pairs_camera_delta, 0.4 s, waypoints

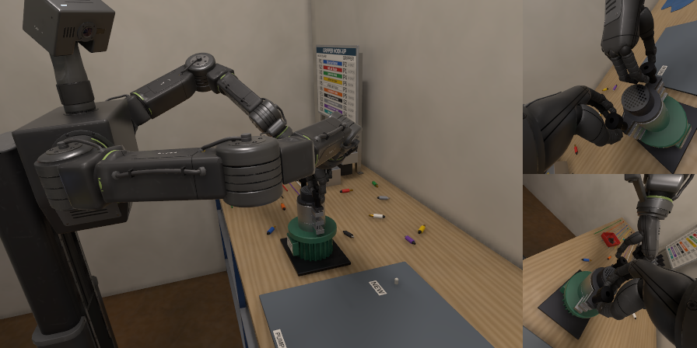R 144 46 882, 10 93 36, -28 -32 90, 26, tips 13 21 104, 20 59 106, 5 59 105, -9 34 56, -18 33 50. L 119 10 984, 8 93 37, -99 3 16, 25, tips 12 -20 104, 20 -58 106, 5 -58 105, -8 -34 56, -18 -33 50. Base. Camera 604, -9 -92 -37

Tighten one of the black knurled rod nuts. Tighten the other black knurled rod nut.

R: position x=-1 y=+0 z=+0 rotation rx=+2.7 ry=+22.8 rz=+9.4 grip=-20 thumb thumb_x=+2 thumb_y=+24 thumb_z=-8 index index_x=-1 index_y=-12 index_z=-3 middle middle_x=+0 middle_y=-12 middle_z=-4 ring ring_x=+0 ring_y=+0 ring_z=-3 little little_x=+1 little_y=+1 little_z=-3 | L: position x=+0 y=-1 z=-1 rotation rx=+1.7 ry=+18.8 rz=+7.3 grip=-20 thumb thumb_x=+2 thumb_y=-25 thumb_z=-8 index index_x=-1 index_y=+12 index_z=-3 middle middle_x=+0 middle_y=+11 middle_z=-4 ring ring_x=+0 ring_y=+0 ring_z=-3 little little_x=+1 little_y=+0 little_z=-3 | base forward=+0 left=+0 turn_left=+0.0
